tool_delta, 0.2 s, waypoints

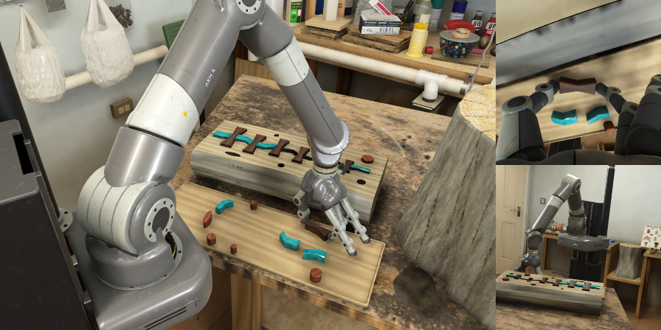R 192 759 812, 2 100 -2, 70 -3 -72, 67, tips 0 -48 176, 30 124 158, 0 43 178, -30 124 157. Base. Camera 794, 0 57 82, 100 0 0

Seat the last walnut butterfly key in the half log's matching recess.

R500500500500500500484t500504500i500500500m500496500r500500500 B500500500
